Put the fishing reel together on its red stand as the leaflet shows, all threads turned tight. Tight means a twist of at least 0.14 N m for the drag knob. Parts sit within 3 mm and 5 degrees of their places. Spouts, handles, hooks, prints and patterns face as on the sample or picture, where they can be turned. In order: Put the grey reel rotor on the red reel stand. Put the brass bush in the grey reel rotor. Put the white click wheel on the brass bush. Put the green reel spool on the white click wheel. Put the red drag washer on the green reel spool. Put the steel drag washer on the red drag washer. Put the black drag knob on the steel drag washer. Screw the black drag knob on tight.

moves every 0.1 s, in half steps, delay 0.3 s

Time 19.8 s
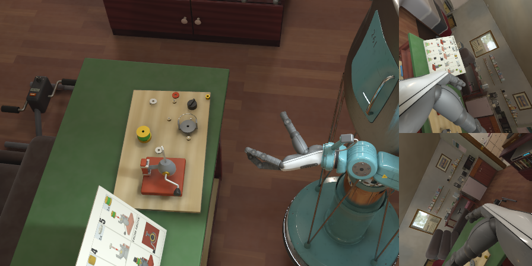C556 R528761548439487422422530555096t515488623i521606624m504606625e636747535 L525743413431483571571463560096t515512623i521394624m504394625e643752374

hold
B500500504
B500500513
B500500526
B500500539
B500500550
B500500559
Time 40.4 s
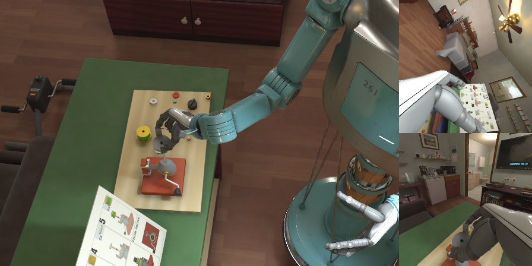C556 R457776432438576482472500596038t515510624i515582626m506545563e539768466 L562763366403483518523463590096t515512623i521394624m504394625e676771417

R501546498500522500500
R500550496500526500500
R500552496500526500500
R499552497500526500500
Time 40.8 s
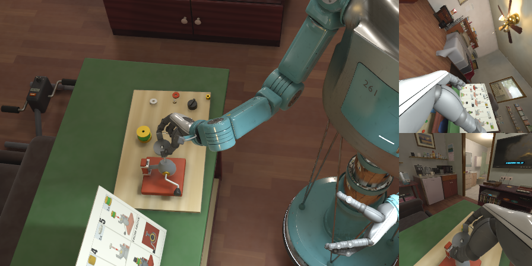C556 R457783432437576488481500598038t515510624i515582626m506545563e540768464 L562763366403483518523463590096t515512623i521394624m504394625e676771417

R501550498500526500500e481478475
R501540498500522500500e478478482
R501530498498516499500e482484487
R501516498
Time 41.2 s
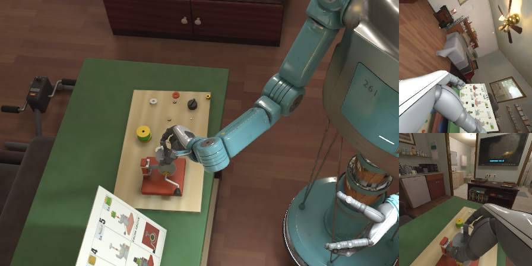C556 R457794432435576500500500600038t515510624i515582626m506545563e538764457 L562763366403483518523463590096t515512623i521394624m504394625e676771417

hold
hold
hold
hold
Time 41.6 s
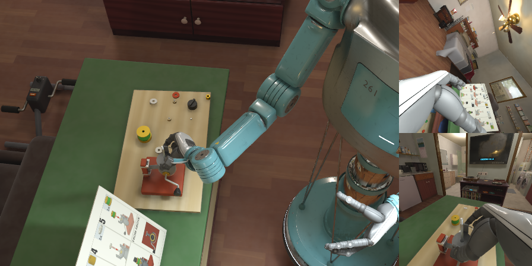C556 R457798432436577504507500600038t515510624i515582626m506545563e536762456 L563763366403483518523463590096t515512623i521394624m504394625e676771417

Rt500511499i501490499
R499500502t500504500i500497500
Rt500499500i500501500
Rt500499500i500501500
Rt500498500i500502500
Rt500498500i500502500
Rt500495500i500506500m500500502
Ri500505500m500499506
Rt500497500m500498507
Rm500499507
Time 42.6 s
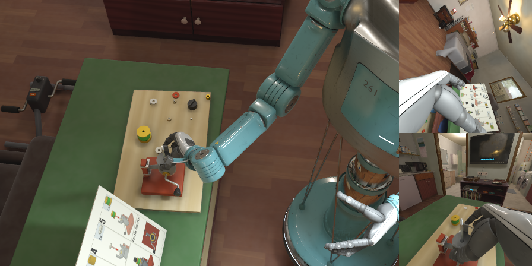C556 R457798432436577504507500600044t515506624i515586626m506545563e536762456 L562763366403483518523463590096t515512623i521394624m504394625e676771417

Rm500500506
hold
R502496501
R502482501m500500501
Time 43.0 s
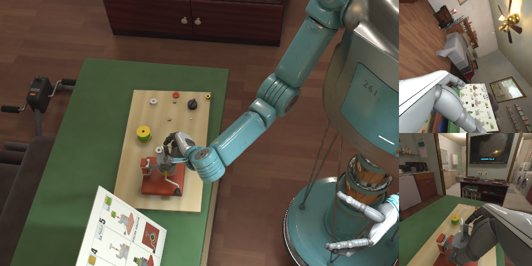C556 R457798432436577504507500600048t515503624i515589626m506543571e536762456 L562763366403483518523463590096t515512623i521394624m504394625e676771417

R501462503m500500501
R504436506
R512420517501498498500
R529434546501494494500
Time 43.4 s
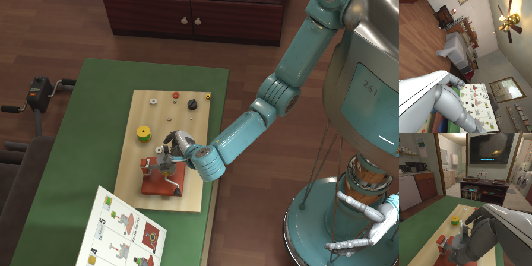C556 R457794432436577504507501600048t515503624i515589626m506543574e536762456 L562763366403483518523463590096t515512623i521394624m504394625e676771417

R549462573501492489500
R558484589502490487500e549548567
R561496593502488487500e566546561
R559506594502488487500e567540562
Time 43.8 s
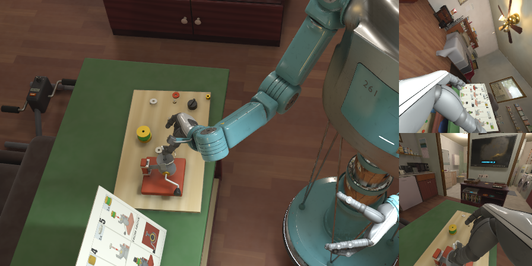C556 R463781441439579502503500600048t515503624i515589626m506543574e539767464 L562763366403483518523463590096t515512623i521394624m504394625e676771417

R553514595502490487500
R544526596502490487500
R536538594502488487500
R526552591503488486500
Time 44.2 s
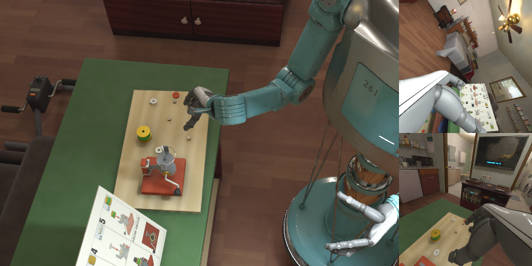C556 R476782461447585497494500600048t515503624i515589626m506543574e552776478 L563763366403483518523463590096t515512623i521394624m504394625e676771416

R519562588503490486500
R512568584502490487500
R508570582502488487500e541492574
R508572582504488488500e531484582
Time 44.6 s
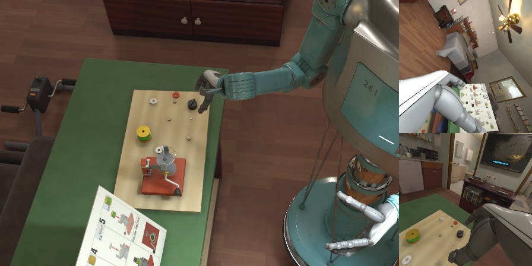C556 R482793480456590493485500599048t515503624i515589626m506543574e563778495 L562763366403483518523463590096t515512623i521394624m504394625e676771417

R509570580504490488500e526480578
R508564573503490490500
R507554562502492492500
R505540545502494492500
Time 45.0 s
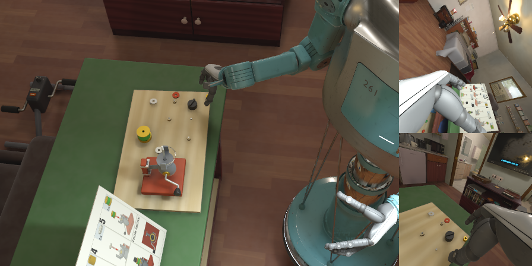C556 R484808497465593492477500597048t515503624i515589626m506543574e571775511 L562763366403483518523463590096t515512623i521394624m504394625e676771417

R503526530503496495500
R501512516
hold
R500500500
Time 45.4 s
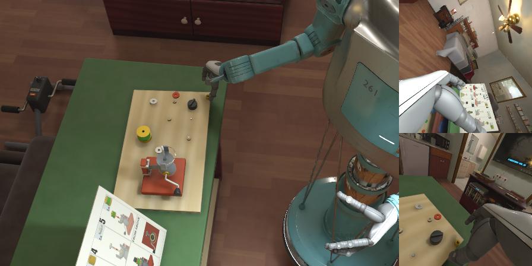C556 R486817507470595491472500596048t515503624i515589626m506543574e574773518 L562763366403483518523463590096t515512623i521394624m504394625e676771417

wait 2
R501506498t500505500i500495500
R501512498t500511500i500490500
R500516500t500511500i500489500
R500516500t500511500i500489500
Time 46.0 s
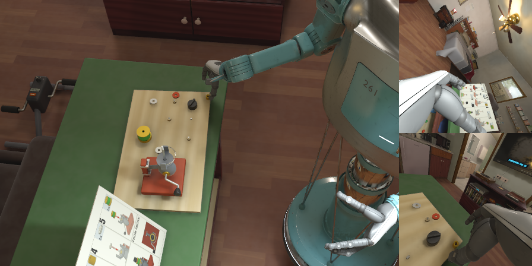C556 R486818508470595492472500596047t515504624i515589626m506543574e574773518 L562763366403483518523463590096t515512623i521394624m504394625e676771417

R500516500t500510500i500488500
R500518500t500509500i500495500
R500522500t500507500i500495500
R503526499t500501499i500494499e499500502
